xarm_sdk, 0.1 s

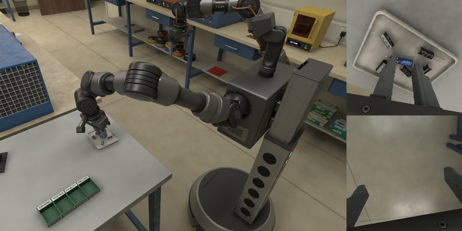R 527 23 1080, 0 0 -100, 0 100 0, 110. L 464 578 875, 4 -21 -98, 98 20 0, 24. Base. Camera -243 949 1585, 50 -60 -62, -74 -67 5
right.set_servo_cartesian([526.7, 23.3, 1080.4, -180.0, 0.0, 180.0])
right.set_gripper_position(850)
left.set_servo_cartesian([464.4, 578.3, 874.5, -179.9, 12.2, 101.7])
left.set_gripper_position(187)
base.move(0.0, 0.0, 0.0)

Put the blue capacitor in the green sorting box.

right.set_servo_cartesian([526.8, 23.1, 1080.4, -180.0, 0.0, 180.0])
left.set_servo_cartesian([464.4, 578.5, 874.4, -180.0, 12.2, 101.7])
left.set_gripper_position(164)
